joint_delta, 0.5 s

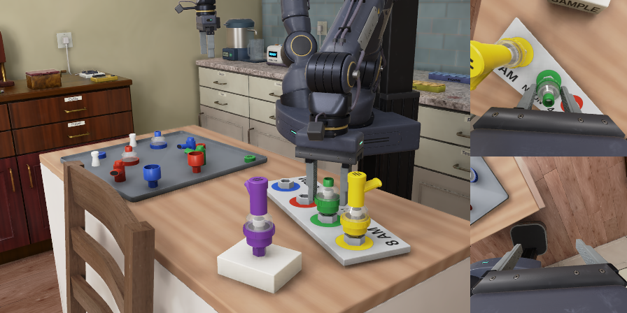R joints 11 -1 9 109 -21 72 4, 351 -294 236, 0 0 -100, 0 -100 0, 110. L joints 62 30 11 78 -21 57 2, 329 626 64, 0 0 -100, 71 -70 0, 49. Torso joints 535. Base. Camera 707 1430 421, -24 -92 -30, -97 26 -3

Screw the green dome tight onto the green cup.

L503500501500503498497494 B500500500
